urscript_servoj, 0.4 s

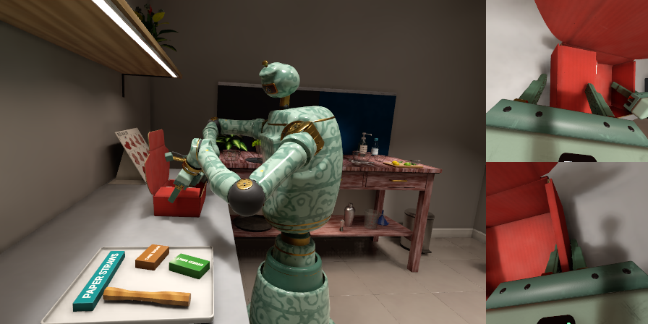R joints 103 34 -115 123 75 -87 130, 480 -131 23, 47 -3 -88, -7 -100 -1, 16. L joints 64 43 -57 124 82 -91 86, 500 107 91, 44 -39 -81, -25 -92 31, 75. Torso joints 272. Base. Camera 383 1104 384, -12 -98 -17, -99 11 5
servoj([1.8064, 0.5927, -2.0084, 2.1526, 1.3107, -1.5254, 2.2708]) # right
rq_move(217) # right
servoj([1.1126, 0.7581, -1.0009, 2.1612, 1.4232, -1.5853, 1.5022]) # left
rq_move(82) # left
set_torso([0.272])
set_base([0.000, 0.000, 0.0000])

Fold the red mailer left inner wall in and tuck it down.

servoj([1.7783, 0.5889, -2.0254, 2.1440, 1.2468, -1.5293, 2.2940]) # right
servoj([1.1825, 0.6293, -1.1373, 2.1296, 1.3617, -1.8147, 1.7379]) # left
rq_move(111) # left
set_base([0.000, 0.000, 0.0003])
